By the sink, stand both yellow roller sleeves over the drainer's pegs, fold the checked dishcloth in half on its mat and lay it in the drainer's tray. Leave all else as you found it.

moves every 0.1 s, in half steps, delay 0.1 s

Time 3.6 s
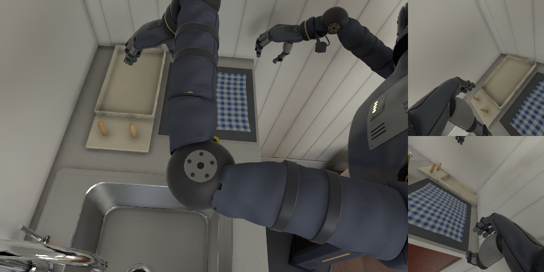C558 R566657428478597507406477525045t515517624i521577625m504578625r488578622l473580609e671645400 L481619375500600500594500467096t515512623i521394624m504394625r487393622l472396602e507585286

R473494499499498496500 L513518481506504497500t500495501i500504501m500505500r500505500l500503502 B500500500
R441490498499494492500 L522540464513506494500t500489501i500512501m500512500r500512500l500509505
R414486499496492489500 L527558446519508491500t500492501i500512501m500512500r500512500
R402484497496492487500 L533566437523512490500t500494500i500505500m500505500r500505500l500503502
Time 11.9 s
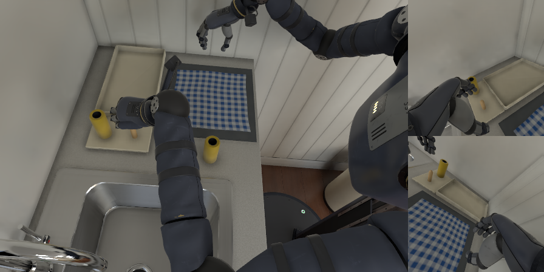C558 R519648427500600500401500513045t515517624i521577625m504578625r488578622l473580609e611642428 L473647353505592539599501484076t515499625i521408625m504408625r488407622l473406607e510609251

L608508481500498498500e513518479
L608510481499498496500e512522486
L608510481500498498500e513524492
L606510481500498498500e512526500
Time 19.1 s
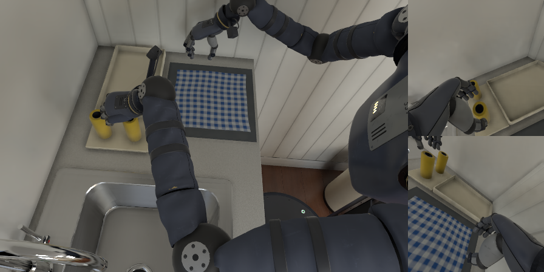C558 R508660428500600500400500510045t515517624i521577625m504578625r488578622l473580609e606643425 L461648360502594535600500495057t515489624i521418626m504418626r487418622l472415609e509610264

R474528503 L546500532476526504500
R474528503 L546506532475526507500
R476528502500498500500 L548512532475526507500
R476528502 L553516535477528506500
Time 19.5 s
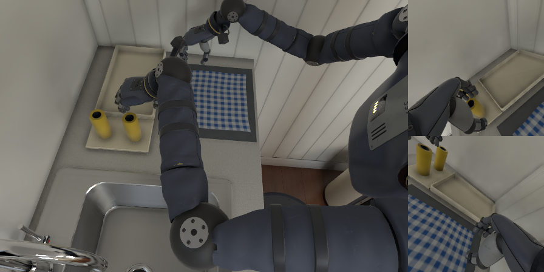C558 R503667428501600500400501509045t515517624i521577625m504578625r488578622l473580609e602644423 L471648366503598517597502476056t515489624i521418626m504418626r487418622l472415609e508606270

R476526502 L555532537479526506500e504496544
R476526502500498502500 L557554536481520506500
R478524502 L555572535486514502500
R480520502 L550588530
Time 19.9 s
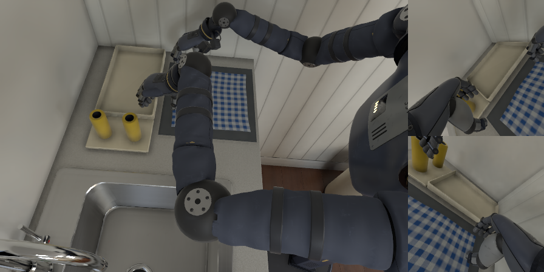C558 R497673429500600500400500507045t515517624i521577625m504578625r488578622l473580609e598644421 L483657373500600501591501459056t515489624i521418626m504418626r487418622l472415609e509606280

R484518501 L543588525498502500500
R486514501 L536578520e521536525
R492510499500498500500 L525554514
L511524506
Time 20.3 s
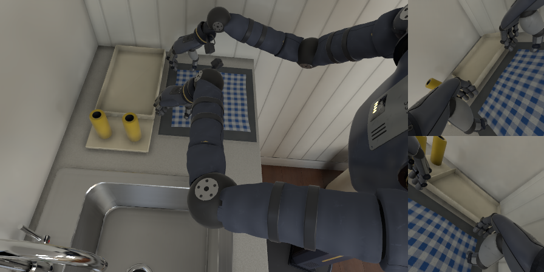C558 R494676429500600500400500507045t515517624i521577625m504578625r488578622l473580609e595644420 L491675378500600499591500458056t515489624i521418626m504418626r487418622l472415609e514615287

R500500498500500500500
hold
hold
hold
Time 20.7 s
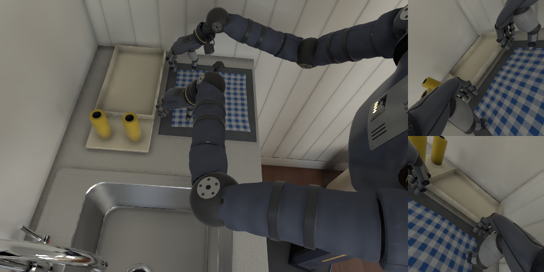C558 R494677429500600500400500507045t515517624i521577625m504578625r488578622l473580609e595644419 L492677379500600500591500458056t515489624i521418626m504418626r487417622l472415609e515616288

R500512502 L500512498t500495500i500504500m500505500r500504500l500504500
R501524504 L499524496t501495500i500502500m500502500r500505500l500505500
R500526502 L501526496t501484498i500508499m500505499
R500522500500502502500 L500520500t500497500i500502500m500502500
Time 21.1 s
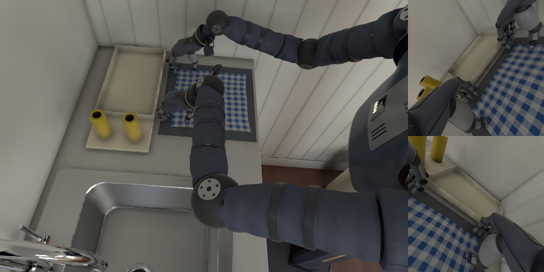C558 R494680429500600500400501507045t515517624i521577625m504578625r488578622l473580609e595644419 L492680378500600499591500458050t515485624i521421626m504421626r488421622l472419609e515618288

R500516498 L500516500502500500500t501487498i500508499m500506499
R500512500 L502512500t500506501i500499500m500501500
R500506500 L500506500i500498500m500499500
L500506500t500508501
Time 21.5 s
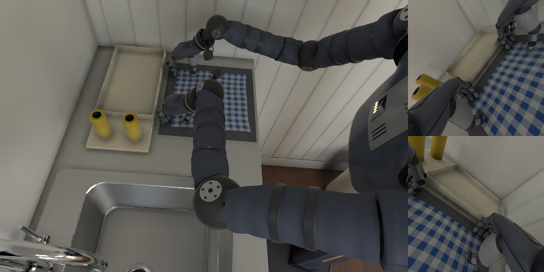C558 R494683429499600500400499508046t515517624i521577625m504578625r488578622l473580609e596645418 L492683378500600500591500458036t515477624i521426625m504425625r488422622l472420609e516619288

Rt500499501 Lt499509500
Lt499510500
Rt500503500i500497500m500496500r500496500l500495500 Lt499500501i500504500m500504500r500504500l500504500
R502506502t500505500i500496500m500495500r500495500 L504506497i500505500m500505500r500505500l500505500
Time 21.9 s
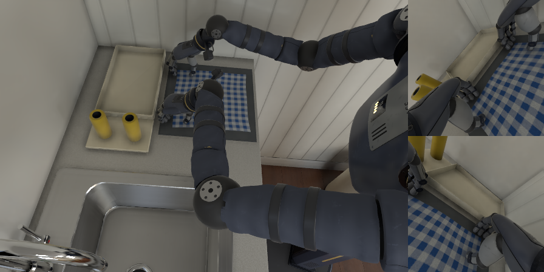C558 R493682429500600500400500508045t515517624i521577625m504578625r488578622l473580609e596645418 L492683379500600501591500458044t515482624i521423625m504423625r488422622l472420609e516619288

R504506501i500496500m500495500r500495500l500495500 L506506497t500496501r500505500l500505500
R504506501i500496500m500495500r500495500l500495500 L504506497t500496500i500505500m500505500r500506500l500505500
R504506501t500504500i500496500m500495500r500495500l500495500 L502506498t500496500i500504500m500505500r500506500l500505500
R504506501t500504500i500496500m500495500r500495500l500495500 L502506498t501496500i500505500m500505500r500506500l500505500
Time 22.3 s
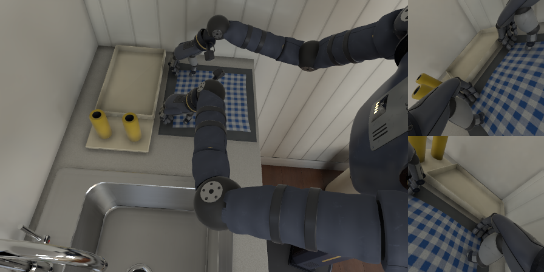C558 R494682429500600500400500508036t515520624i521572625m504571625r488571622l472573609e596645418 L493682378500600501591500458033t514477624i521429625m504429625r488429622l472427609e516620287

R504506501t500504500i500496500m500495500r500495500l500495500 L501506496i500505500m500505500r500506500l500505500
R504506501t500505500i500496500m500495500r500495500l500495500 L503506495t501496500i500505500m500505500r500506500l500505500
R504506501t500505500i500496500m500495500r500495500l500495500 Lt500496500i500505500m500505500r500506500l501506500
R504506499t500505500i500496500m500495500r500495500l500495500 L502506498t500496500i500505500m500505500r500506500l501506500
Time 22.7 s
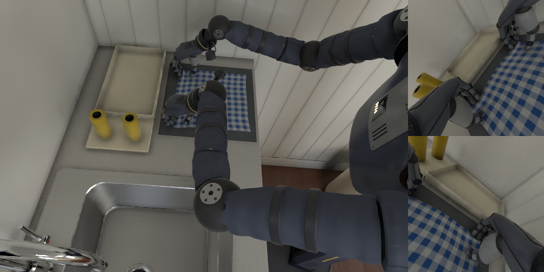C558 R495682429500600500400500508028t515524624i521567625m504566625r488566622l472567609e597646418 L494682378500600501591500458025t515473624i521433625m504435625r488436622l472432609e516620287

R504506499t500505500i500496500m500495500r500495500l500495500 L504506497t500495500i500506500m500505500r500506500l500505500
R504506501t500506500i500496500m500495500r500494500l500495500 L504506497t500495500i500506500m500505500r500506500l500505500
R504506501t500506500i500496500m500495500r500494500l500495500 L504506497t500494500i500508499m500505500r500506500l500505500
R504506501t500506500i500496501m500495500r500494500l500495500 L506508497t500494500i500503499m500505500r500506500l500505500
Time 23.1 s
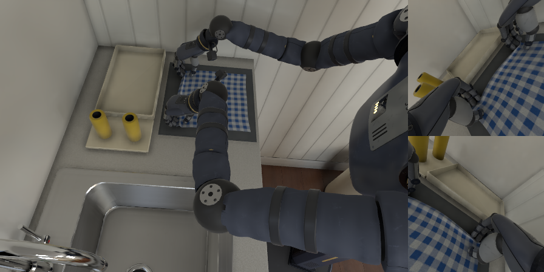C558 R496682429500600500400500508017t515528625i521562625m504559625r488559622l472560609e598646418 L494682378500600501591501458015t515468625i521436627m504442625r487444622l472440609e516620286

R504506501t500507500i500496501m500495500r500494500l500495500 L506508497t500494500m500505500r500506500l500505500
R504506501t500507500i500495500m500494500r500494500l501495500 L506508497t500494500m500505500r500506499l500505500
Rt500508499i500493499m500494499r500494500l501495500 L504506497t500494500m500505500l500506500
Rt500509499i500493499m500494499r500495500l500495500 Lt500494500m500506500l500506500
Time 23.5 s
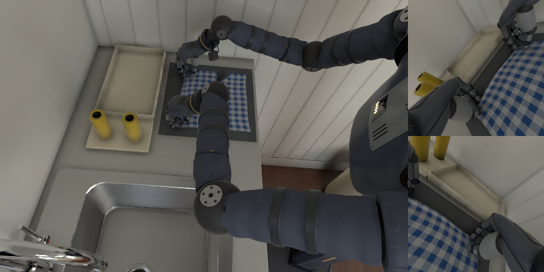C558 R497682429500600500400500507007t515533625i521556626m504553626r488551622l472554609e599646419 L495682377500600501591500458005t515462625i521438626m504447626r487452622l472446609e516620286

Rt500505499i500494500m500494500l500496500 Lt500493500m500506500r500501500
Ri500495499m500496500 Lt500492499
R500506502i500494499 Lt500494498i500503499m501503498r500498500l501499500
R502502502t501512498i500497499 L500502502t501488496i499507499m501506497r500500501l501500500
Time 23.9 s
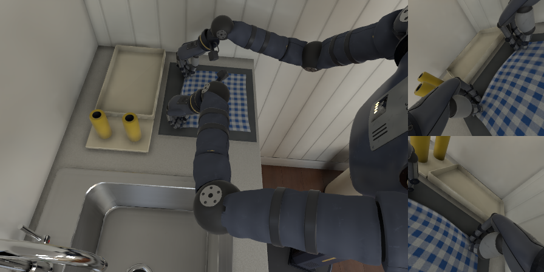C558 R497682429499600500400499507002t515533626i521552626m504548626r488547622l472550609e599646419 L495682377500600501591500458002t515460626i521438626m503450627r487453621l472451609e516620286

R502494502t501516496i499495498m500498498 L503494506t501484495i499509498m501507497
R504482499t502519494i499493497m500496497 L504482511t500484495r500501500e496486511
R506472497t502517494m501495497 L506470513
R509468496 L510468508t500486495
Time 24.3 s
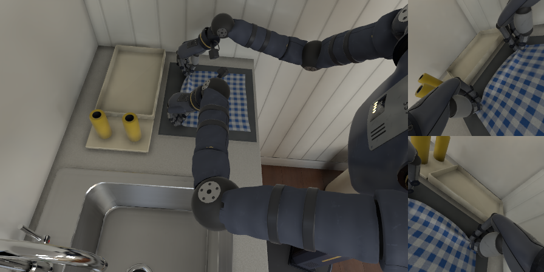C558 R498680429500600500400500507000t515538625i521551626m503549626r488547622l472549609e600646419 L496680379500600500591500458000t516456625i521443625m503450627r487453622l473451609e516619287

R510468498m501495498 L511470502
R506482499 L506480499
R502494500 L502494500
hold
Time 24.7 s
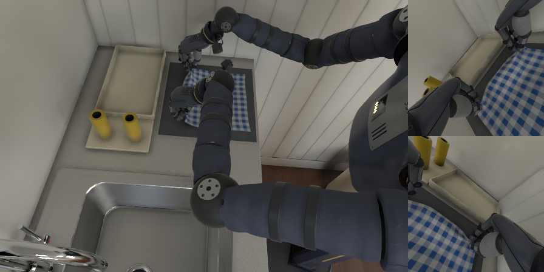C558 R499675428499600500400499508000t515538625i521551626m504549626r488547622l472549609e601645421 L498675379500600500591500458000t516456625i521442625m503450627r487453622l473451609e515617288

hold
hold
hold
R524484500 L526484499
R551468499 L553470499500502500500
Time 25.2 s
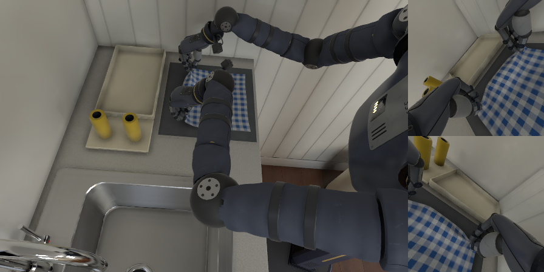C558 R499675428500600500400500508000t515538625i521551626m504549626r488547622l472549609e601645421 L498675379500600500591500458000t516456625i521442625m503450627r487453622l473451609e515617288

R567464498 L569464498i500506498e497492505
R573468499 L575468497500502500500
R575478499 L577478498500504500500
R575488499500498498500 L575488499498506500500
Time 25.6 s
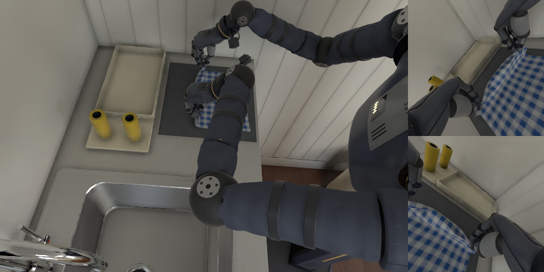C558 R512668428499600500400499508000t515538625i521551626m504549626r488547622l472549609e612645425 L511668379500600501590500457000t516456625i521442625m503450627r487453622l473451609e515616288

R573500497 L575498499
R571510497e571502497 L573508499500502500500e514512520
R563524499 L567522498500502500500
R553534499 L555534498
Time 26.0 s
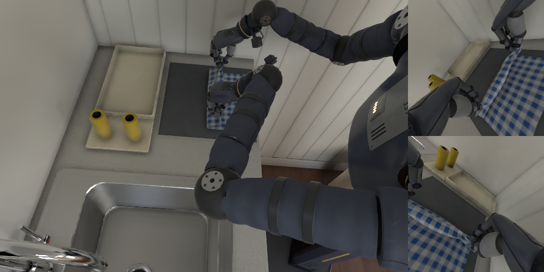C558 R528667428500600500400500507000t515538625i521551626m504549626r488547622l472549609e628645426 L527667379500600501589501454000t516456625i521442625m503450627r487453622l473451609e517619292

R538540499 L542540498
R529540501 L528542499
R521540502 L520542496
R514536501 L516536497
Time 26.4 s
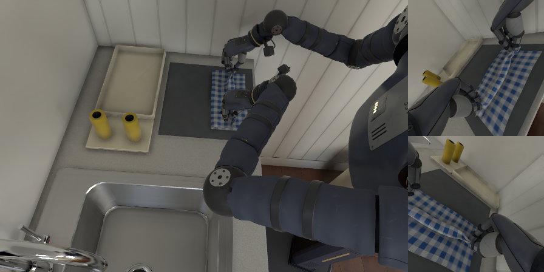C558 R538675428500600500400500507000t515538625i521551626m504549626r488547622l472549609e639646424 L537675378499600500589501454000t516456625i521442625m503450627r487453622l473451609e521624295

R506522499 L508522499
R502508500
hold
hold
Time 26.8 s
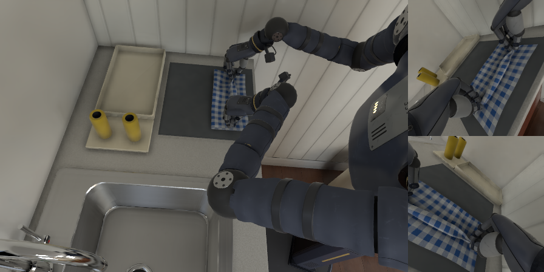C558 R540680428500600500400500507000t515538625i521551626m504549626r488547622l472549609e642646422 L539680378500600500589500454000t516456625i521442625m503450627r487453622l473451609e523627294

R502498500 L508498499
L514496499e501496506
R502498500 L512498500
hold
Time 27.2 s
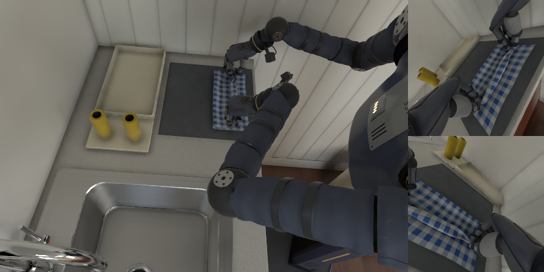C558 R540680428500600500400500507000t515538625i521551626m504549626r488547622l472549609e642646422 L541680378500600500589501453000t516456625i521442625m503450627r487453622l473451609e523627295

hold
hold
R498498498501500494500t501513496i499494498m500497498r500501500l500501500 L498498500497500494500t500489496i500505498m501505497r500498500l499498500
R496498499500500488500t500504498i500501500m500504499r500507500l499507501 L496498501494500487500t499499498i500500499m500497498r500492501l498493500
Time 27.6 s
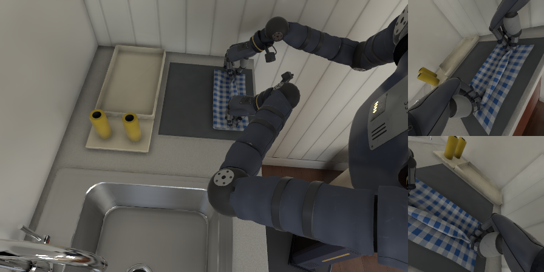C558 R540680428501600500400501507000t515538625i521551626m504549626r488547622l472549609e642646422 L541680378500600500589500453000t516456625i521442625m503450627r487453622l473451609e523627295

R494498501499500484500t500494499i500510500m500512499r500514500l499513500 L492498501493500485500t499511500i500495500m500489499r499483502l499488500
R494500501499500484500t500491500i500512500m500513500l500514500 L492500501494500487500t498515500i500494501m500486500r500488500l500487500
R494498501500500488500t500489500i500512499m500512500r500507499 L494498501494500491500t499515500i500494501m501487500r501493499
R500498500498500490500t500494500i500506499m500506500r500506500l501506500 L502498500497500492500t499508499m501494499r501496499l500493500
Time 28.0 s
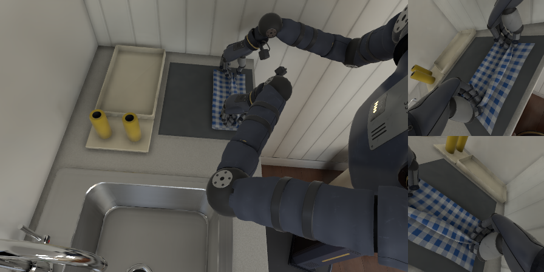C558 R539680428512599500401512507013t515533624i521561626m504561625r488560622l472562610e636645425 L540680378510599495588489454014t515466625i521437626m504439626r487439622l472439609e523626295

R520498498t500498500i500502500m500502500 L520498500497500494500t500503500m500499499l501496500
R538500499 L536500500
R549500499 L549500499
R551500499 L551500499t500499500e526530510
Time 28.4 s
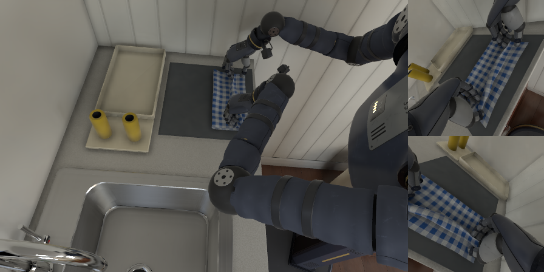C558 R544680428515599499401515507021t515529625i521565625m504564625r487564622l473566610e638644426 L545680378513599493588485454021t515471625i521435626m504436625r488436622l473434609e524627296

R551500499 L547500500e528532509
R546498498 L540498499
R532484498 L524480500
R512472500500502500500 L500466498500500502500
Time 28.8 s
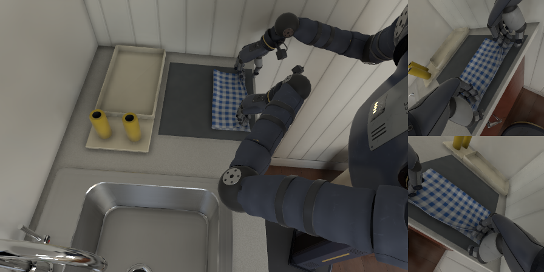C558 R555679428514599499401514507021t515529625i521565626m504564625r487564622l473566610e649641425 L555679378513599493588485454021t515471625i521435626m504436625r488436622l473434609e529632299

R468472502501508504500 L457472498503498506500
R423480502502512510500 L418486498506498509500
R396490500502516514500 L396496498506496511500e465474466
R394498501502518514500 L396500496506496513500e467474465
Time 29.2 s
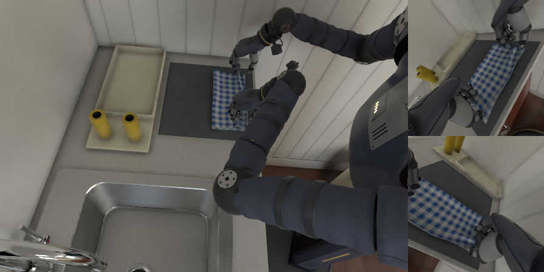C558 R545674428509600499401509513021t515529625i521565626m504564625r487564622l473566610e644642426 L543674378508600496589491455020t515471625i521435626m504436625r488436622l473434609e526629297

R407502501502516514500 L410500496506496513500e474482468
R425500499502514512500 L428500497506498509500e481488475
R457500500501508508500 L459500499503498506500
R486500499
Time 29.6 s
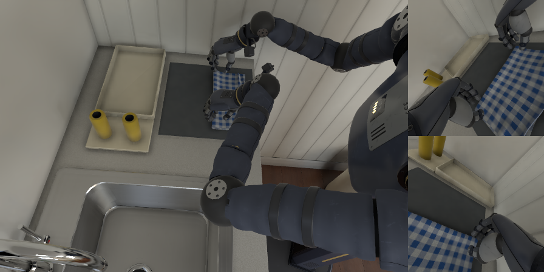C558 R526674428501600499403501524021t515529625i521565626m504564625r487565622l473566610e627648422 L525674377501600500590499457020t515471625i521435626m504436625r488436622l473434609e520625290

hold
hold
hold
hold
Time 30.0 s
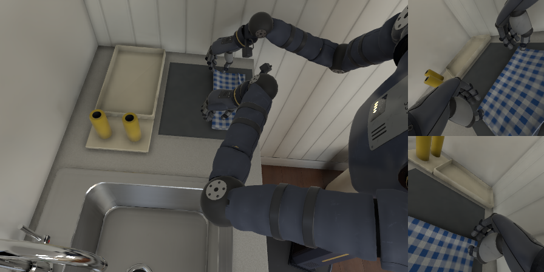C558 R525674428500600500403500525021t515529625i521565626m504564625r487565622l473566610e625649421 L524674378500600500590500457020t515471625i521435626m504436625r488436622l473434609e520625290

hold
R500498502e498508498 L500498500
Re496514501 Le496506501
Re493518505 Le494512501
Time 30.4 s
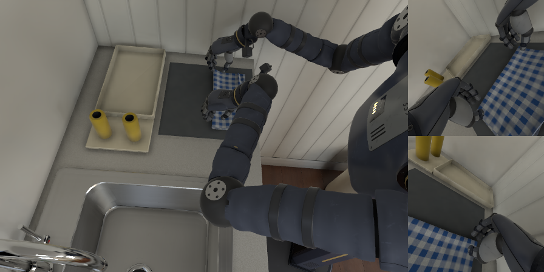C558 R525674428500600500403500525021t515529625i521565626m504564625r487565622l473566610e625650421 L524674377500600500590500457020t515471625i521435626m504436625r488436622l473434609e520625290

Re491520508 L500498500e494516501
Re490524510 Le492518503
Re488528510 Le492520503
Re486530513 Le492522503
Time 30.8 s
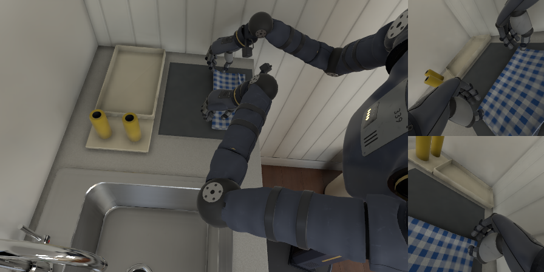C558 R525674428500600500403500525021t515529625i521565626m504564625r487565622l473566610e624654423 L524674377500600500590500457020t515471625i521435626m504436625r488436622l473434609e518628290

R500498500e486530513 Le493524505
Re484530513 Le493524505
Re484530511 Le493522505
Re484528511 Le493520505
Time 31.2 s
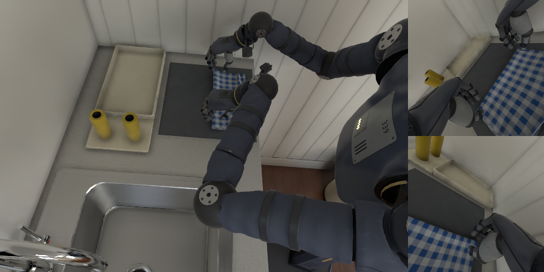C558 R525674428500600500403500525021t515529625i521565626m504564625r487565622l473566610e621661425 L524674378500600500590500457020t515471625i521435626m504436625r488436622l473434609e517633291

R500500498e486524511 L500500500e495518505
Re487520508 Le497518505
R500502500e489516506 Le496514503
Re493512505
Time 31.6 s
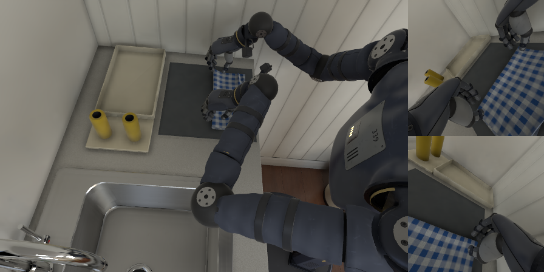C558 R525674428500600500403500525021t515529625i521565626m504564625r487565622l473566610e618666427 L524674378500600500590500457020t515471625i521435626m504436625r488436622l473434609e516638292

L500502500
L500502500
hold
hold
R502518500500498498500t500494500i500506500m500506500r500506500l500507500 L498518502500504498500t500506500i500494500m500494500r500493500l500493500
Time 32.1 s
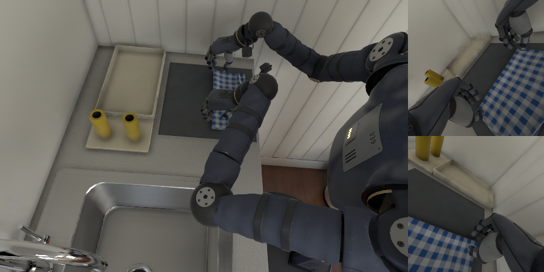C558 R525674428500600500403500525021t515529625i521565626m504564625r487565622l473566610e616668428 L524674378500600500590500457020t515471625i521435626m504436625r488436622l473434609e515639293

R502534500499496496500t500491500i500509500m500509500r500509500l500510500 L495534505497506496500t500509500i500491500m500491500r500491500l500491500
R502536500499496496500 L495536505497506496500
R502530500 L499528504
R502524500 L500522502
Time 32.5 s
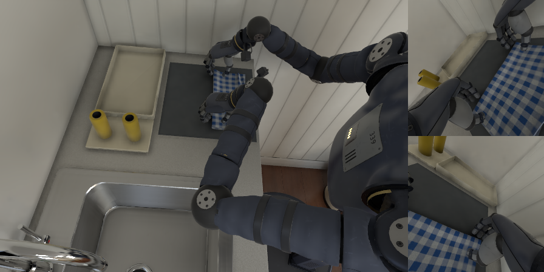C558 R525679428502600499403502523036t515522625i521572626m504572625r487572622l472575610e618668427 L524680378502600499589498454036t515478625i521428626m504428625r488428622l473426609e516641292

R500516500 L500516500
R500508500 L500508500
hold
hold
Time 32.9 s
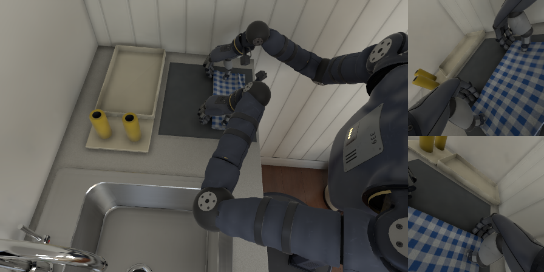C558 R526682428502600500403502522038t515520625i521573625m504573625r487574622l472576610e620669426 L524682379502600499589498454038t515480624i521427626m504427625r488427622l473425609e517642292

R502506500t500506500i500495500m500495500r500494500l500496500 L502506498t500494500i500506500m500505500r500506500l500504500
R504506499 L504506497
R504506499t500506500m500495500r500494500l500496500 L504506497t500494500m500505500r500506500l500504500
R506506499t500506500i500494500m500495500r500494500l500496500 L506506497t500494500i500508499m500505500r500506500l500504500
Rt501506500i500494500m500495500r500494500l500495500 L504506497t500494500i500507500m500505500r500506500l500505500
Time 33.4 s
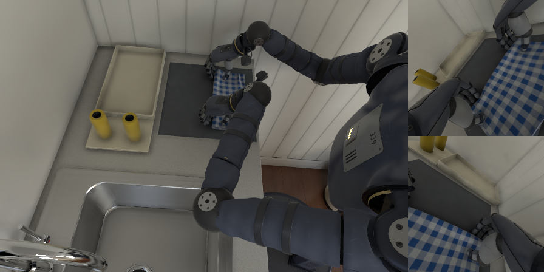C558 R526682428502600500403502522031t514523625i521570626m504568625r487568622l472572610e620669426 L524682378502600499589498454031t515476625i521430626m504432625r488432622l473429609e517642292

R504506501t501506500i500494500m500495500r500494500l500495500 L504506497t500495500i500506500m500505500r500506500l500505500
R504508499t501507500i500493500m500495500r500494500l500495500 Lt501494500i500505500m500505500r500506500l500505500
R504508499i500493500m500495500r500494500l500494500 L502506498t501494500i500507500m500505500r500506500l500505500
Rt500507500i500493500m500495500r500494500l500494500 L502506498t501494500i500506500m500505500r500506500l500505500
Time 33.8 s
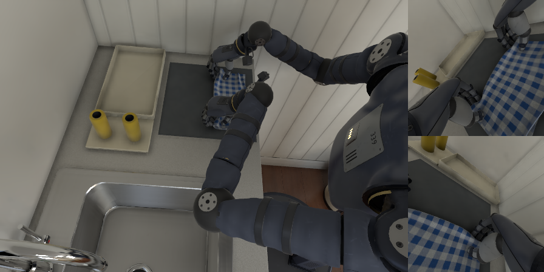C558 R527682428502600500403502522020t515528625i521563626m504563625r487561622l472567610e621669426 L525682378502600499589498454019t514471625i521438626m504438625r488440622l473434609e517643292

R502508502t500508499i500493499m500494499r500494499l500494500 L502508498t500493500i500506500m500505500r500506500l500506500
R504508501t500504499i500493499m500494499r500494499l500494500 L502508498t500493499i500507499m500505500r500506500l500506500
Ri500493500m500494500r500494500l500494500 L502508498t500492499i500507499m500505500r500506499l500506500
R500508502t500501499m500495500r500495500l501494500 Lt500497499i499507499m500505500r500506499l500506500
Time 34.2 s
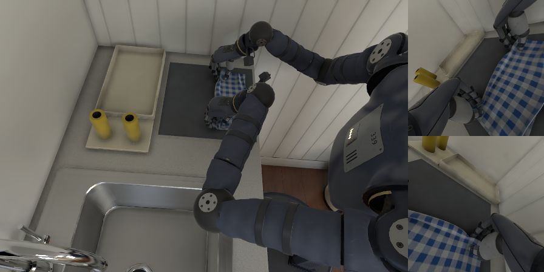C558 R528682427502600500403502522008t515533625i521555625m504556625r487553621l472559610e622669426 L526682377502600499589498454008t515466625i522444626m504444625r488447622l472441610e517643291

R502508500i500494499m500495500r500495500l501494500 L502508500t500497499i499507499m500506500l500506500
Ri500495499m500494500l500494499 Li499507498m500507499l500506500
Rm500494500 Lt500496499i500504499m501503499
Rt501505499i499496499m500499499 Lt501491498i500505499m501503498
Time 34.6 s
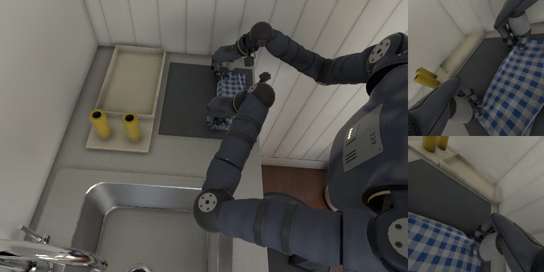C558 R529682427502600500403502522003t514533624i522550626m504551626r487547622l472551610e623669426 L526682377502600499589498454003t515466625i521448626m503447627r488453621l472449610e517643291

R502506502t501510498i499495498m501499498 Lt501486496i499507497m501504497
R502500502t502514496i499493497m501498497 L502502502t501484495i499508497
R500492500t502514496 L501494506
R500482500i499494498m500497499 L502482510
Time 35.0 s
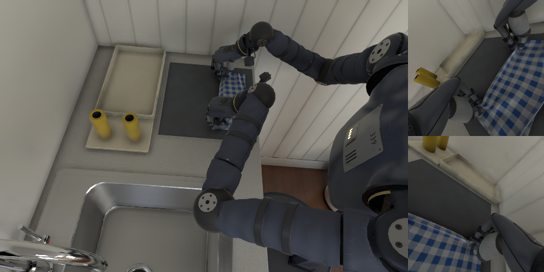C558 R529682427502600500403502522000t514533624i521547624m504550625r487547622l472549609e623669426 L526682377502600499589498454000t515463625i521449626m504448626r488453621l472451610e517643292

R500472500 L502472512
R502466500 L501468508e494480513
R502468498 L501470504
R500482498 L500482500
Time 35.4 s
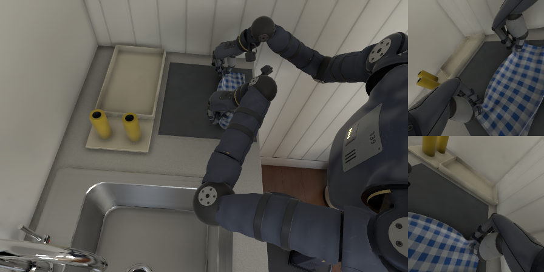C558 R529677427502600499403502522000t514534624i521548625m504549625r487547622l472549609e620668428 L527677380502600499589498454000t515463624i521449626m504449625r488453621l472451610e516640294

R498494500
hold
L500500500
hold
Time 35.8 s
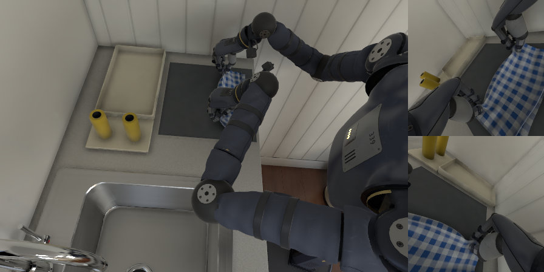C558 R529675427502600499403502523000t514534624i521548625m504549625r487547622l472549609e619667429 L526675380502600499589498454000t515463624i521449626m504449625r488453621l472451610e516639295

R498496500 L496496501
R481478506503500506500 L479476506503500506500
R459456511504500511500 L459456511506500509500
R446440516502500514500 L446442516506498513500
R440436519503500516500 L440438519507498515500
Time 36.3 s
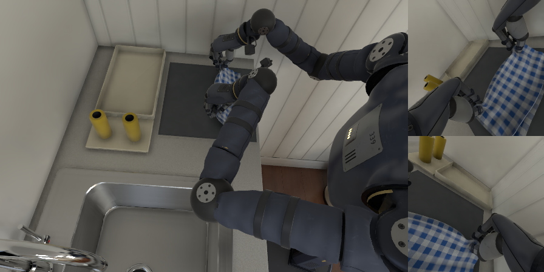C558 R524670429498600501403498522000t514534624i521548625m504549625r487547621l472549609e615666430 L522670381499600501589502454000t515463624i521449626m504449625r488453621l472451610e515636295

R434442518503500518500 L434442520509498517500e486460499
R430452519506502519500 L430452517509498517500e486464492
R424466518506502519500 L424466516509498517500e490476490
R419480515506500519500 L419480515509498517500e492486489
